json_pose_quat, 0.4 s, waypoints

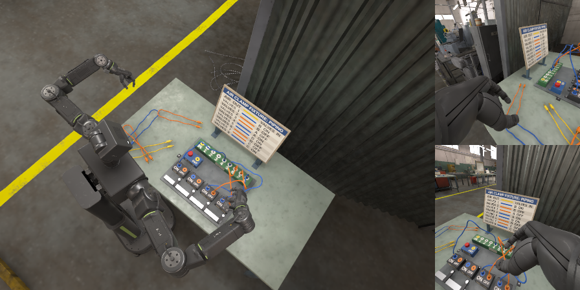R 370 -416 439, -15 55 -82, 97 26 0, 14, tips 13 21 105, 12 58 106, 5 37 63, -8 33 55, -18 33 50. L 374 420 317, -15 -55 -82, -97 25 0, 14, tips 12 -21 104, 13 -58 105, 5 -36 62, -9 -34 55, -18 -33 50. Base. Camera 30 -548 1652, 34 26 -90, 76 -65 10
{"right": {"position": [0.370, -0.416, 0.439], "rotation": [0.236, -0.581, -0.758, -0.181], "gripper": 0.014, "thumb": [0.013, 0.021, 0.105], "index": [0.012, 0.058, 0.106], "middle": [0.005, 0.037, 0.063], "ring": [-0.008, 0.033, 0.055], "little": [-0.018, 0.033, 0.050]}, "left": {"position": [0.374, 0.420, 0.317], "rotation": [0.238, 0.583, -0.755, 0.183], "gripper": 0.014, "thumb": [0.012, -0.021, 0.104], "index": [0.013, -0.058, 0.105], "middle": [0.005, -0.036, 0.062], "ring": [-0.009, -0.034, 0.055], "little": [-0.018, -0.033, 0.050]}, "base": [0.000, 0.000, 0.000]}

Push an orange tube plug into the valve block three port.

{"right": {"position": [0.372, -0.417, 0.439], "ring": [-0.008, 0.033, 0.054]}, "left": {"position": [0.375, 0.419, 0.317], "index": [0.013, -0.057, 0.105], "middle": [0.005, -0.036, 0.061], "ring": [-0.009, -0.034, 0.054]}, "base": [0.080, 0.015, -0.129]}
